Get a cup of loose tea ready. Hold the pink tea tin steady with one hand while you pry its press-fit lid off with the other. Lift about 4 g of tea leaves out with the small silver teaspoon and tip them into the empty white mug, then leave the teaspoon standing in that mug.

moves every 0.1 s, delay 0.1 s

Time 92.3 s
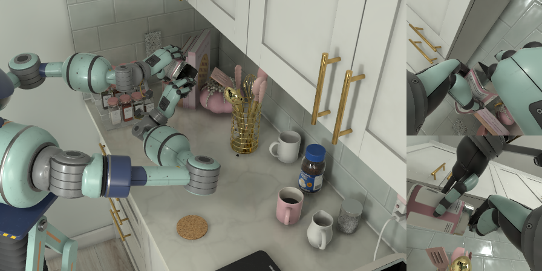C538 R492712595577495564511403480000t515539624i523551626m507553625r490544555e499728498 L476710613536567564444571458068t515492624i521409625m503409625r487409621e361696584

R515498472500504499500
R515498472499504499500
R515499472499504499500
R514499473500504499500
R514498473500504499500
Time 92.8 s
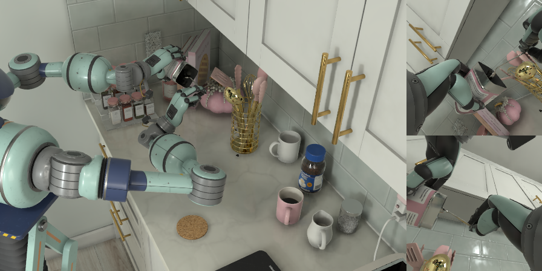C538 R500712582581496559509402480000t515539624i523551626m507553625r490544555e501725487 L476709613536567564444571458068t515492624i521409625m503409625r487409621e361696584

R511498478500504500500
R508499484500503500500
R504499491
hold
hold
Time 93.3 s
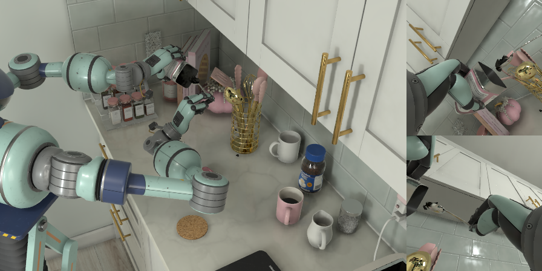C538 R505712573584495555507402480000t515539624i523551626m507553625r490544555e502722478 L476709612536567565444571458068t515492624i521409625m503409625r487409621e361696584

hold
hold
hold
R500500498
hold
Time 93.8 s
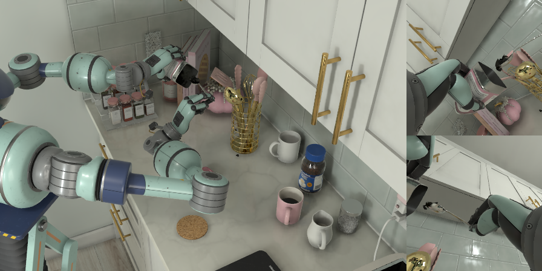C538 R505712573584495555507402480000t515539624i523551626m507553625r490544555e502722478 L476709612536567564444571458068t515492624i521409625m503409625r487409621e361696584

hold
hold
R501500496501500500500
R503501494502500500500
R506503491504500501500
R511505489506501501500t503519492i499491496m499491495
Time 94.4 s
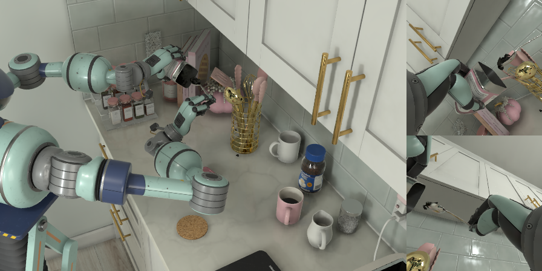C538 R506712571584494555507403478000t515539624i523551626m507553625r490544555e502722477 L476709613536567564444571458068t515492624i521409625m503409625r487409621e361696584

R520506489505502501500e500500504
R529507491503503500500
R537507493501505500500i498492497
R542508494501505500500
R545509494501505500500
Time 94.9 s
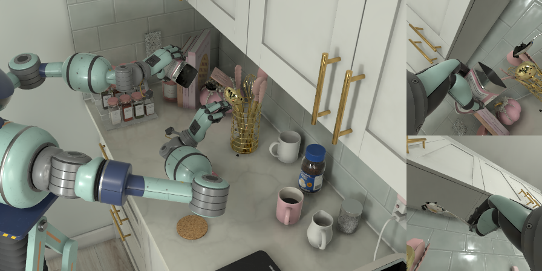C538 R523716567587491549507404471000t515540624i525551626m507553625r490544555e503721473 L476709613536567564444571458068t515492624i521409625m503409625r487409621e361696584

R545509493500506500500
R544508493500506501500
R545508493500505501500
R545509494500505500500
R545509494500506500500e500506521
